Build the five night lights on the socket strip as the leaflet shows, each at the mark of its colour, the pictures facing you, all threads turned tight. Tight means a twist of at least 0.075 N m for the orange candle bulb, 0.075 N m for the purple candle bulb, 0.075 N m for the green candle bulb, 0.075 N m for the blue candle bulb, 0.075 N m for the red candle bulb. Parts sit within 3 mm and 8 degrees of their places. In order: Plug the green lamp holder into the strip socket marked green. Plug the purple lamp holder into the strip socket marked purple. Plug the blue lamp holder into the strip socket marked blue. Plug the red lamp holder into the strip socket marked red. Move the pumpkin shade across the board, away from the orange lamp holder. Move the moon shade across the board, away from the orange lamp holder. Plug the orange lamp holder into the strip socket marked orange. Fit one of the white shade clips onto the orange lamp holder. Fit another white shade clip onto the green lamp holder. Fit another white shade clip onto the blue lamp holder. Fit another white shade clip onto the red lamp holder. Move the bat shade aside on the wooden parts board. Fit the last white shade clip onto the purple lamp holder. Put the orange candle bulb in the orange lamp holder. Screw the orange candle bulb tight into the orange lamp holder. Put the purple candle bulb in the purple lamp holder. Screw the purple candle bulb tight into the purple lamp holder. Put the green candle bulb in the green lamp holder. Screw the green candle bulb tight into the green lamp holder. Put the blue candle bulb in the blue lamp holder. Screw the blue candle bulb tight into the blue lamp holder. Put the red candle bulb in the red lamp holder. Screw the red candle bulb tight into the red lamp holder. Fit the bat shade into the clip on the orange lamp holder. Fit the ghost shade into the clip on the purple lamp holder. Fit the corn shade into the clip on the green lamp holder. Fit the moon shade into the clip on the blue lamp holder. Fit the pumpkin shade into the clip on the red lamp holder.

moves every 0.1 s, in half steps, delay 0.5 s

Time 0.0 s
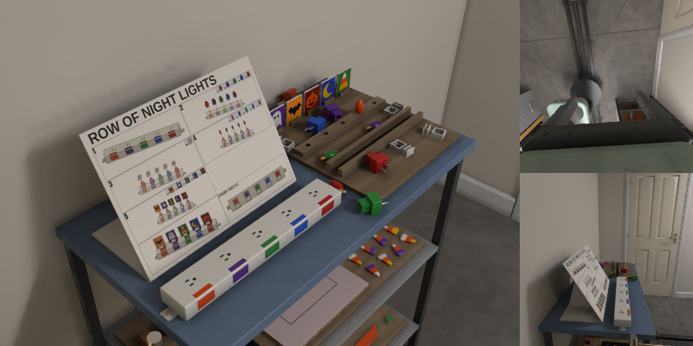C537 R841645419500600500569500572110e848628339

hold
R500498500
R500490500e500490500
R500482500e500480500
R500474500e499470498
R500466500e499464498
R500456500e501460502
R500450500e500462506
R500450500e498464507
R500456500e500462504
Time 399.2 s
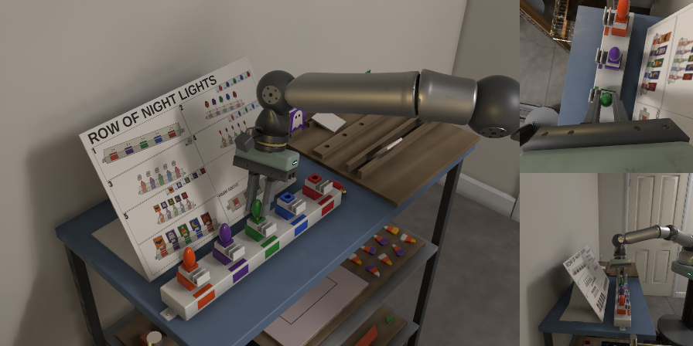C537 R498686465484594470412500548020e595622456

R499502503500578500500
R499504503502578499500
R499504503501578497500
R499504503499578498500
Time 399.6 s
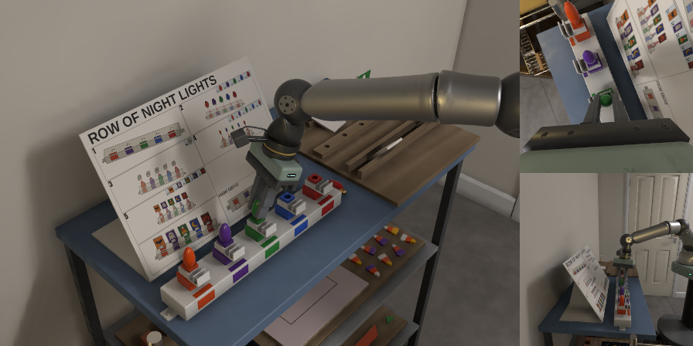C537 R498686465469594485458500591020e599614443

R501504502500576500500
R501504504500576500500
R501504502500576500500e481556507
R501504502500574500500
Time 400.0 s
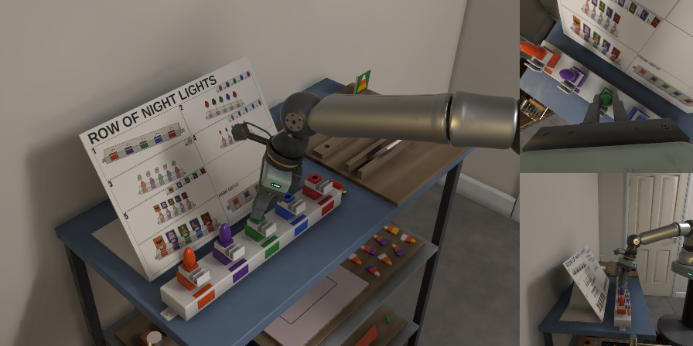C537 R498686466466594503509500600020e601617431

R501504502501568497500
R501504502499552498500
R501504502500534500510
R501504502500516500500
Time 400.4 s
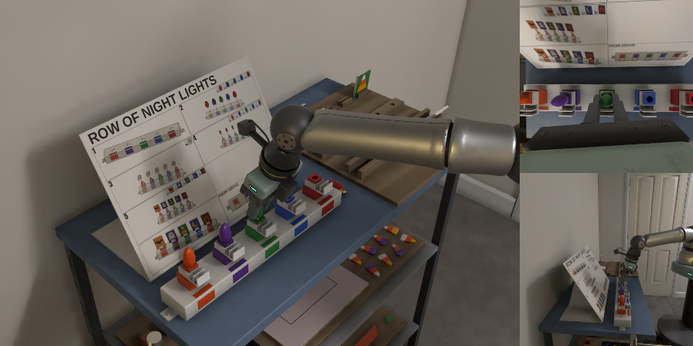C537 R498686466475594523569501573020e599626427

hold
hold
hold
R500498500500488500500
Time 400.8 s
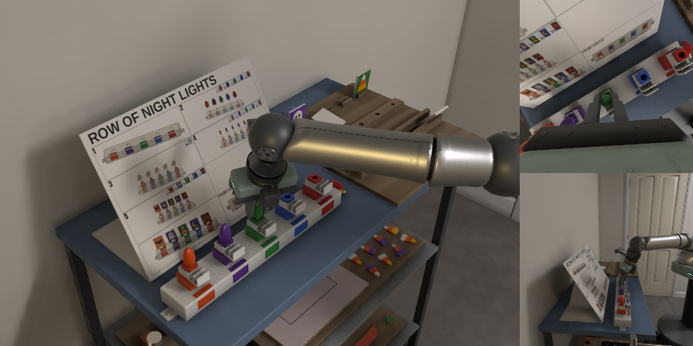C537 R498686467488594532594500534020e594636436

R500498500500470500500
R499498496500448500500
R497500499500430500500
R499500498500420500500e524454463
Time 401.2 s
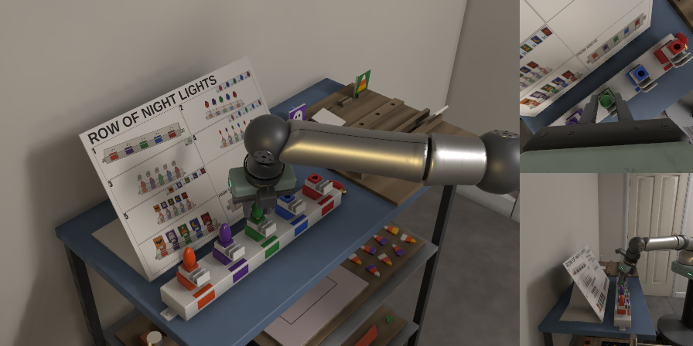C537 R498687467492594533597500524030e593637439

R499500498500414500500
R499500498500412500500
R499498498500410500500e509454522
R499498496500410500500
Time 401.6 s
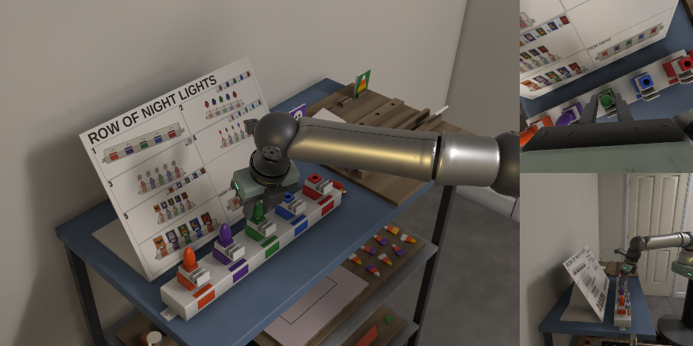C537 R498687467483594529586500551030e596633431

R499500498500412500500
R502500499500412500500
R501500497500412500500
R500498496500412500500e484512564
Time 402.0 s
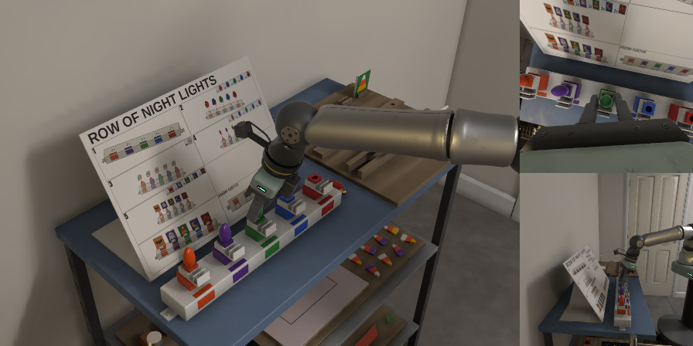C537 R498687466470594515545500590030e600621428

R501500497498412501500
R502502499498416501500
R503500501500422500500
R502500499500440500500
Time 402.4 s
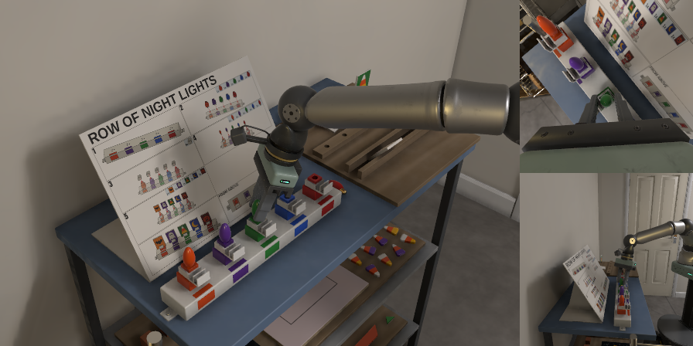C537 R498687466468594489470500595030e600615438

R502500499498462501486
R502500499498482501500
R500500500
hold
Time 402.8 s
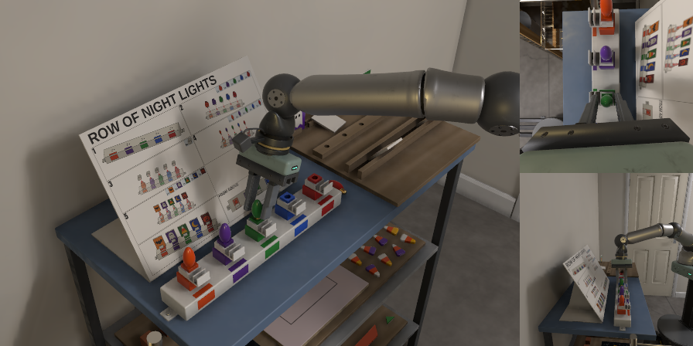C537 R498687465481594472418500557030e596620453

hold
R500500500500500500495
hold
hold
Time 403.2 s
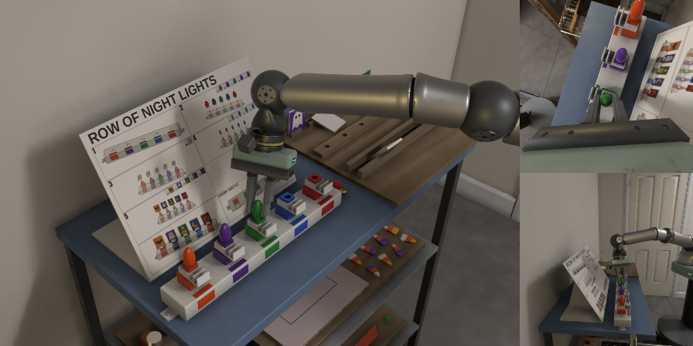C537 R498687465488594468406500535020e593628462

R497500499501512502500
R497500499503526501500
R497500499503546501500e512454448
R496500501500562500500
R496500501500572500500
R496500501500576500500
R498500501500578500500e518478435
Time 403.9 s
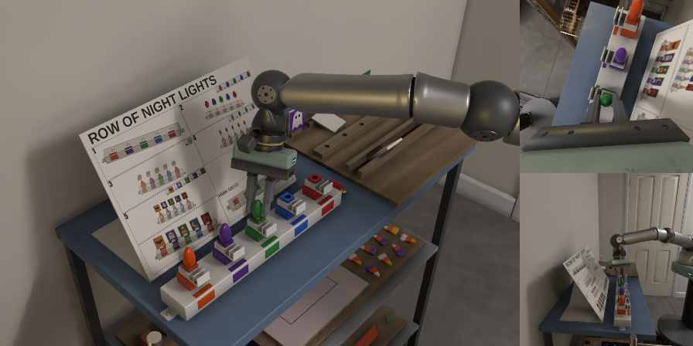C537 R498687465488594467407501536020e593627461

R499502503500578500500
R499502503502578499500
R499502503500578500500
R499502503500578500500e504526449
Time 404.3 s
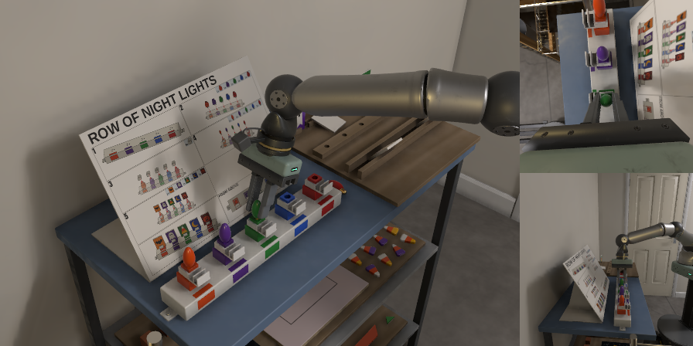C537 R498687465475594477433500574020e597617450

R499502503500576500500
R501502502500576500500
R501502504500578500500
R501502504500578500500e483554494
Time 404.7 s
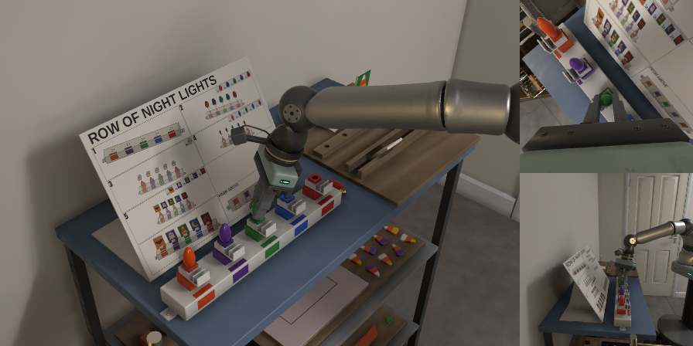C537 R498687466466594495486500599020e600615437

R501502504500578500500
R501502502500574500500
R501502502500568500500
R503502501500552500500
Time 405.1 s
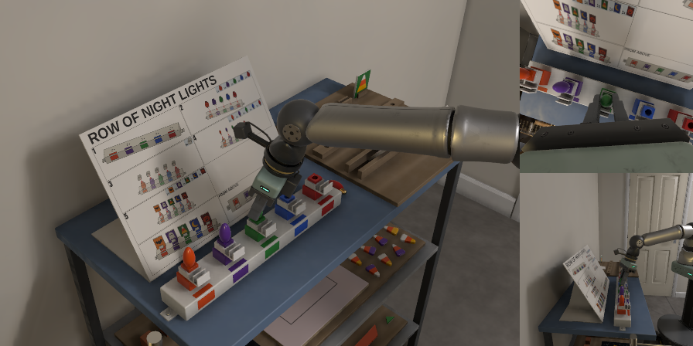C537 R498687466469594515544500590020e601621427

R501502502498534501510
R501502502498516501500
R501502502499504498500
hold
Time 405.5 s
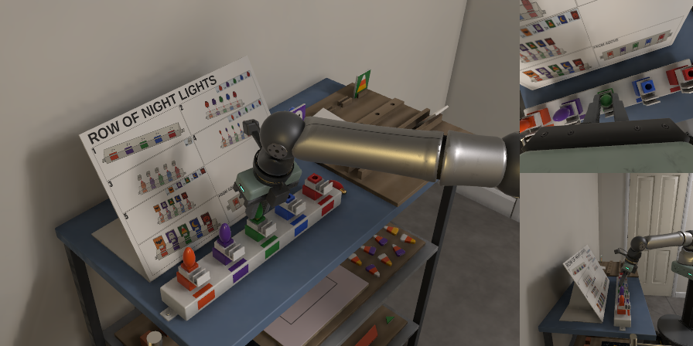C537 R498687467483594530586500550020e597632429

R498500501500498500500
R500500500500488500500
R500498500500472500500
R497498499500448500500
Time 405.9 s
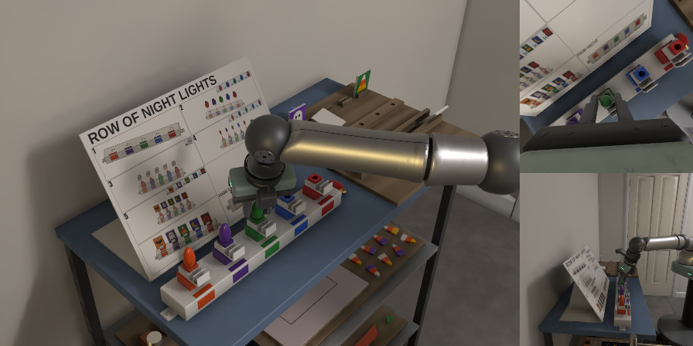C537 R498687467491594533597501524030e593637438

R497500497500428500500e527462442
R499500498500418500500
R499498498500414500500
R499498498500412500500
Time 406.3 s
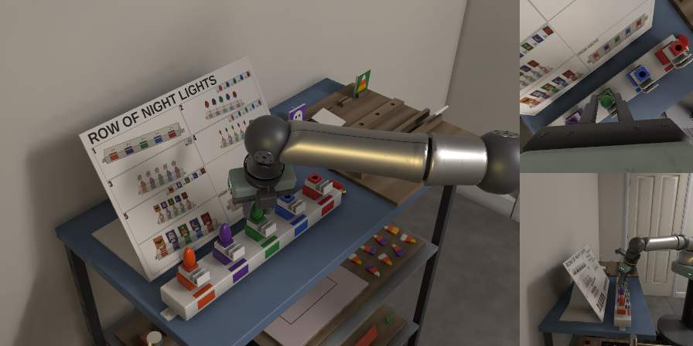C537 R498687467491594533596500528030e594636437

R499500496500412500500
R499500498500412500500e504462537
R499498498500412500500
R500500496500412500500
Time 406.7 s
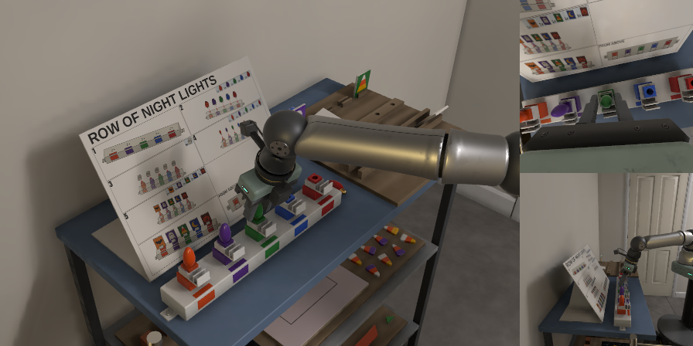C537 R498687467478594526577500564030e599628427

R501498497500412500500
R502498499500410500500e484512564
R502500499500412500500
R501502497500416500500
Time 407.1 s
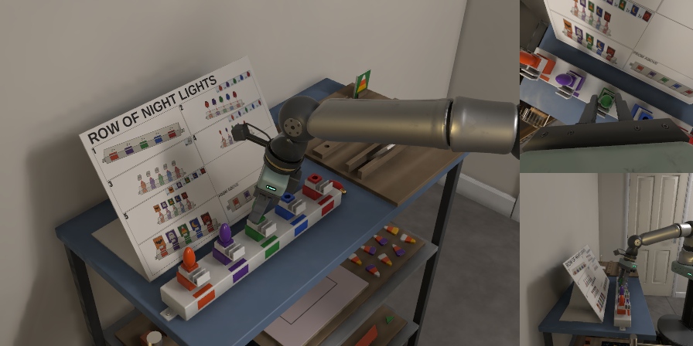C537 R498687466466594504512500599030e601617432

R502500499500422500500
R503500501498442501500
R502502499498462501486
R502500499500482500500
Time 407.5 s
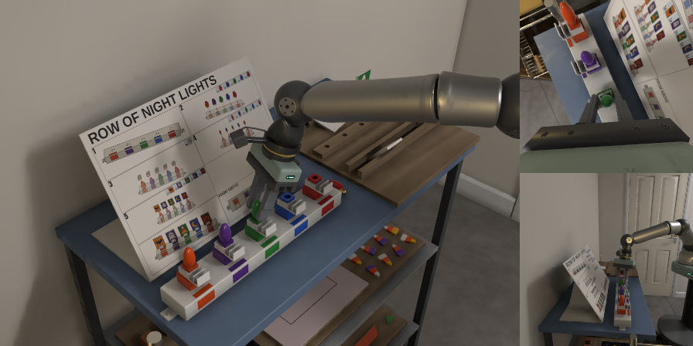C537 R498687465471594482447500585030e598615445

hold
R500500500500500500500
hold
R500500500500500500495
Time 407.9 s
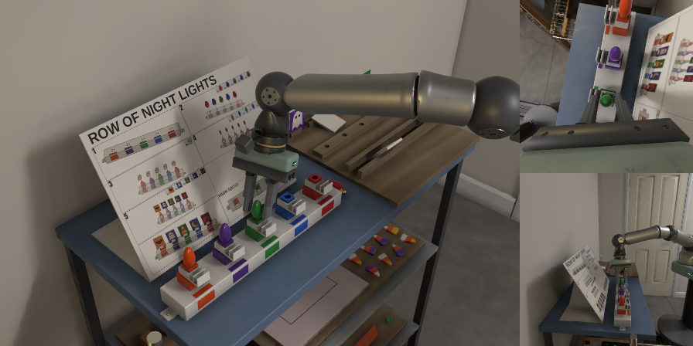C537 R498687465485594469410500543030e594625459

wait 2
R500500500500512500500
R498500501499526498500
R498500501499544498500
R498500501500562500500e517452440
R498500501501572502500
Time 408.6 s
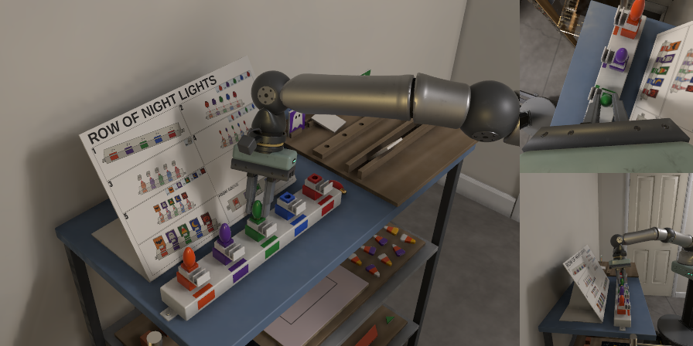C537 R498687465488594468406500535020e593628461

R498500501500576500500
R499500503499578498500
R499500503502578499500
R499502503502576499500e511506440
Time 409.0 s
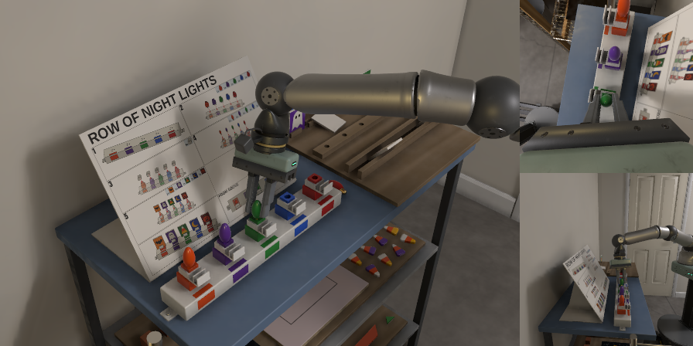C537 R498687465483594470415501553020e595623457

R499502503500576500500
R499502503500578500500
R499502503500578500500
R501502502500578500500
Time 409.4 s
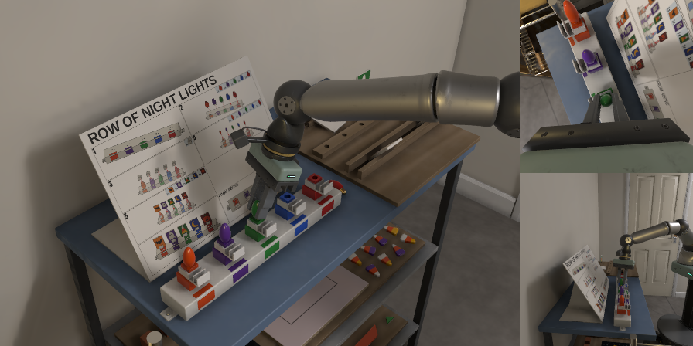C537 R498687465470594483451500587020e599614443

R501502504500578500500e489550476
R501502504499578498500
R501502502499576498500
R501502502500574500500
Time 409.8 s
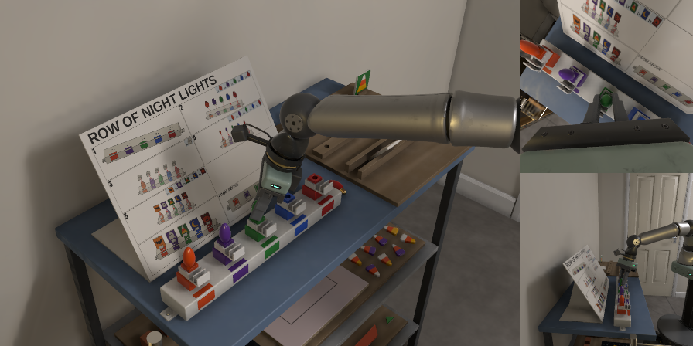C537 R498687466466594505516500599020e601617431

R503502501500568500500
R503502501500552500500
R501502502500534500510
R501502502498518501500
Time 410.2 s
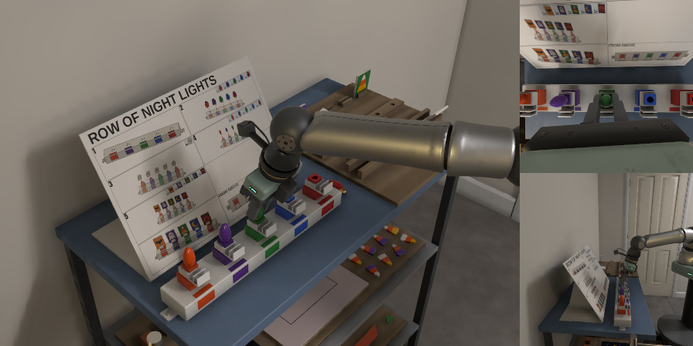C537 R498687466475594523569500573020e599627427

R500502500498502501500
R499498498500486500500
R500498500500472500500
R498500501500450500500e520472447
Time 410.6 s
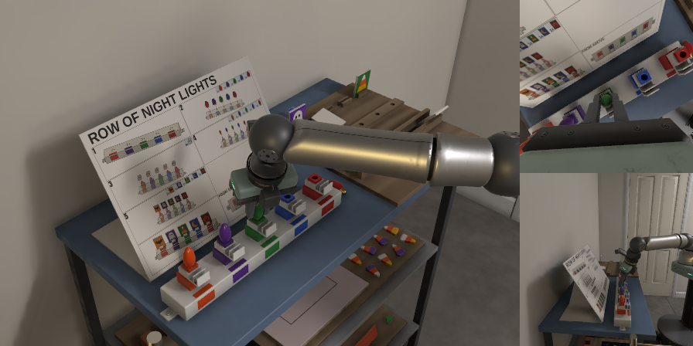C537 R498687467488594532594500535020e594635435

R497498499500430500500
R499498498500418500500
R499500498500412500500e521446483
R499500498500412500500
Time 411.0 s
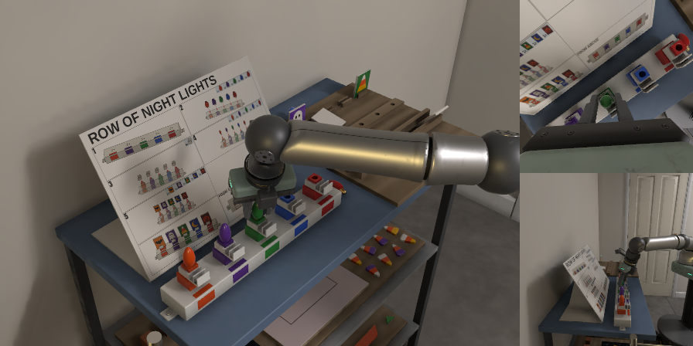C537 R498687467490594533596500528030e594636437

R499500496500412500500
R499498498500412500500e505460541
R499500498501412502500
R499500498500412500500
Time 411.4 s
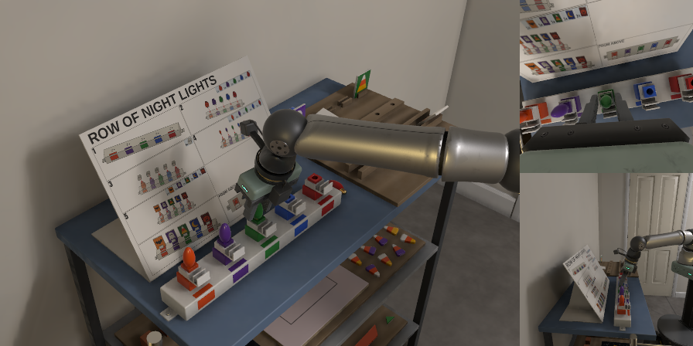C537 R498687467476594524571500570030e599627427

R501498497500410500500e488498563
R501500497500410500500
R503502497500412500500
R502500499500416500500
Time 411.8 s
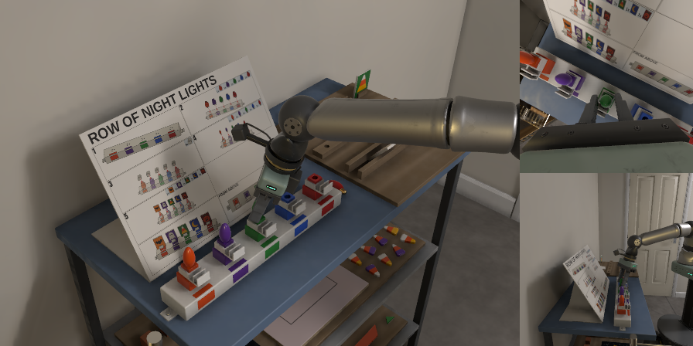C537 R498687466466594504512500599030e601617432

R502500499498422501500
R502500499498442501500
R503500501500462500486
R502500499500482500500
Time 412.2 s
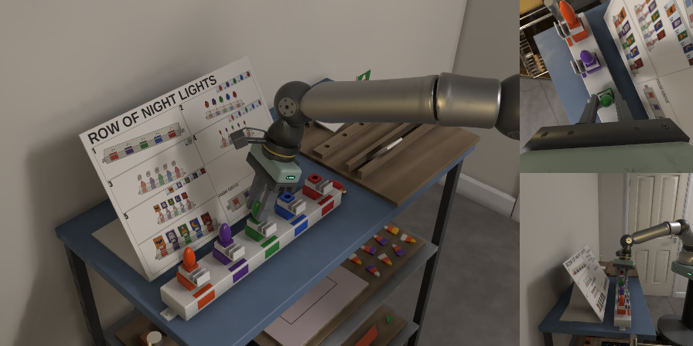C537 R498687465471594482446500584030e598616446

hold
R500502500500500500500
hold
R500502500500500500495
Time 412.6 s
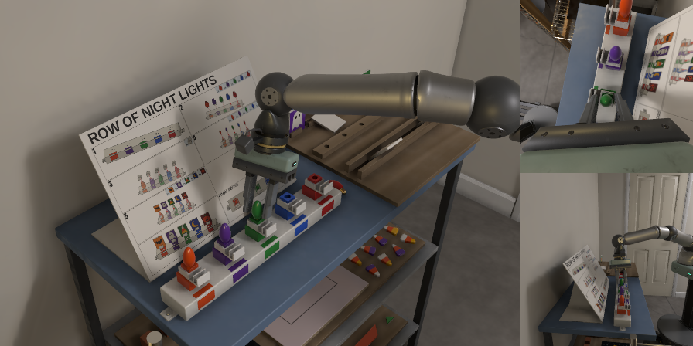C537 R498687465485594469410500543030e594625460

hold
hold
R499502498500512500500
R497502499500526500500
R497502499500546500500e512460453
